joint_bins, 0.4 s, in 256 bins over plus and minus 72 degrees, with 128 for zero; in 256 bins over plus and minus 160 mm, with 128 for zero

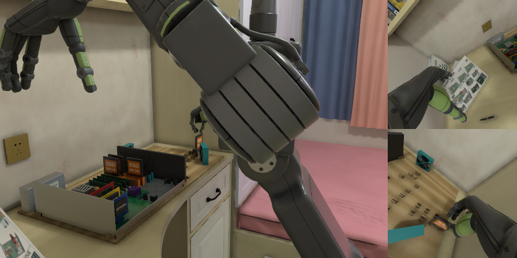R joints 72 101 -101 87 104 -26 -12, 350 -628 134, 0 1 -100, 98 -18 0, 10, tips 15 34 124, 24 60 126, 7 60 125, -10 40 66, -21 39 59. L joints 88 104 -40 120 104 -95 21, 283 427 474, 0 -2 -100, -100 0 0, 96, tips 15 12 123, 21 -106 124, 4 -106 125, -13 -107 122, -28 -104 102. Torso joints 458. Base. Camera -54 852 531, 27 -93 -25, -96 -28 -1

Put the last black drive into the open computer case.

126 125 124 125 131 134 126 41 129 126 128 128 129 128 127 129 128 128 128 128 128 128 128 128 128 128 128 128 128 128 255 128 128 128 128 128 128 128 128 128 128 128 128 128 128 128 128 128 128 128
